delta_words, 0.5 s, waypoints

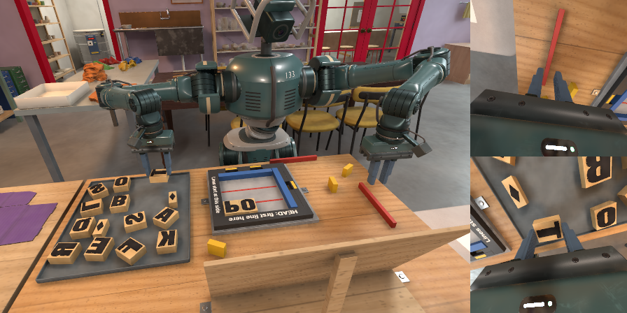R -235 414 645, 0 100 -1, -100 0 -5, 49. L 369 407 571, 0 100 1, -100 0 -8, 22. Base. Camera 482, -1 50 87, 100 2 0

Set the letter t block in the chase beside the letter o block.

R right 101 up 22 near 37 ccw 32 close 6 L near 1 B500500500
